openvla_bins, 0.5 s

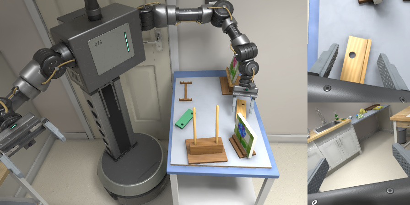R -278 127 560, 78 46 -43, -63 61 -49, 110. L 439 39 1133, -7 98 20, -95 -12 29, 68. Camera 894, -11 -74 -66

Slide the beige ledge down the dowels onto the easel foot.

128 128 128 128 128 128 255 130 148 140 128 128 125 65
